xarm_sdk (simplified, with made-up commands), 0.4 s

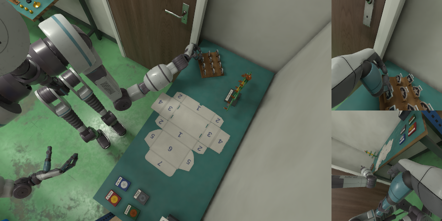R 236 -210 85, -56 83 -3, 81 53 -26, 119, tips 21 -14 152, 30 130 154, 6 130 155. L 273 882 48, 38 69 -62, 87 -50 -3, 0, tips 24 -43 133, 27 -72 136, 9 -55 83. Base. Camera 739 139 1183, -26 22 -94, 67 75 0
right.set_servo_cartesian([235.9, -209.8, 84.5, -96.0, -74.8, 39.5])
right.set_gripper_position(850)
right.move_thumb(21.4, -13.6, 151.9)
right.move_index(29.9, 129.6, 153.6)
right.move_middle(5.8, 130.3, 154.5)
left.set_servo_cartesian([272.5, 881.5, 48.0, -177.3, -51.9, 58.1])
left.set_gripper_position(0)
left.move_thumb(24.5, -43.3, 133.2)
left.move_index(27.0, -72.4, 135.7)
left.move_middle(8.8, -54.6, 82.6)
base.move(0.0, 0.0, 0.0)

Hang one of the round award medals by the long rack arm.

right.set_servo_cartesian([236.0, -209.9, 84.5, -96.0, -74.8, 39.5])
right.move_thumb(21.2, -13.5, 151.9)
right.move_index(30.0, 129.5, 153.6)
right.move_middle(5.7, 130.2, 154.5)
left.set_servo_cartesian([279.5, 892.0, 95.4, -177.5, -54.8, 58.2])
left.move_thumb(25.2, -48.7, 131.0)
left.move_index(28.0, -67.8, 133.0)
left.move_middle(8.8, -55.7, 78.4)
base.move(0.0, 0.1, 0.0)
